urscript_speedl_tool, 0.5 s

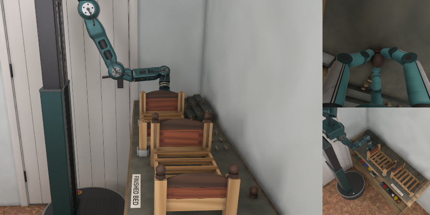R 26 549 1591, 0 100 1, -6 -1 100, 17, tips 0 -14 152, 16 9 152, -16 9 151. Base. Camera 580, 1 30 95, 100 -2 0

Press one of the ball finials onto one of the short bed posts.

speedl(in_tool([-0.001, 0.002, -0.092, -0.02, -0.32, 0.00]), a=5)
rq_move(252)
set_thumb([0.000, -0.006, 0.004])
set_index([0.006, 0.005, 0.006])
set_middle([-0.007, 0.005, 0.006])
set_base([0.000, 0.000, 0.000])
